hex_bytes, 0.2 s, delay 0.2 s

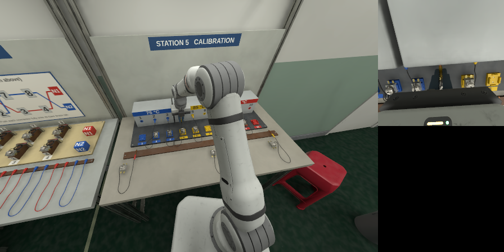R -51 566 594, -2 100 8, 98 0 18, 6. Base. Head 5 46. Camera 637, 0 72 69, 100 0 0

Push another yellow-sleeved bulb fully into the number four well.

87480080B800800800FFF800800800800800
